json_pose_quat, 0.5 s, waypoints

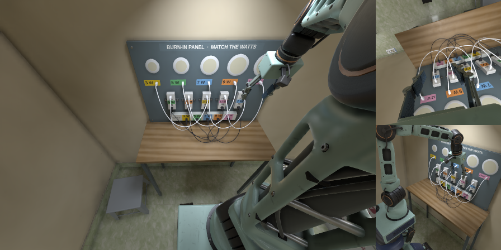R 457 -164 382, 34 0 -94, 0 100 0, 80. Base. Camera 0 133 683, 69 -1 -72, -2 -100 0
{"arm": {"position": [0.457, -0.164, 0.382], "rotation": [0.172, 0.000, 0.985, 0.002], "gripper": 0.080}, "base": [0.000, 0.000, 0.000]}

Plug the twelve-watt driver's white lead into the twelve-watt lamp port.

{"done": true}
